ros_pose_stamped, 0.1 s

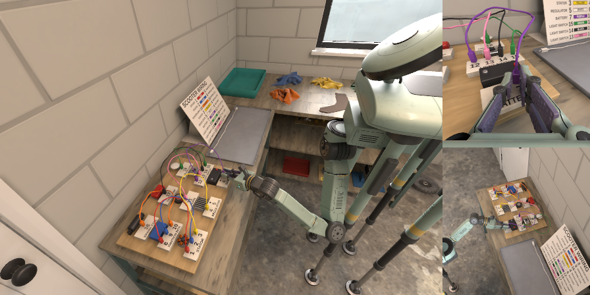R 682 158 60, 87 -38 -31, -40 -92 0, 12. Base. Camera 439 808 812, 28 -71 -64, -94 -33 -5
pose: {position: {x: 0.6822, y: 0.1576, z: 0.0602}, orientation: {x: 0.792, y: -0.167, z: 0.575, w: 0.118}}
gripper: {position: 0.0121}
base: {forward: 0.0000, left: 0.0000, turn_left: 0.000}

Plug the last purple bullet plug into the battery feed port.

pose: {position: {x: 0.6842, y: 0.1566, z: 0.0622}, orientation: {x: 0.798, y: -0.171, z: 0.566, w: 0.119}}
gripper: {position: 0.0074}
base: {forward: 0.0000, left: 0.0001, turn_left: 0.000}
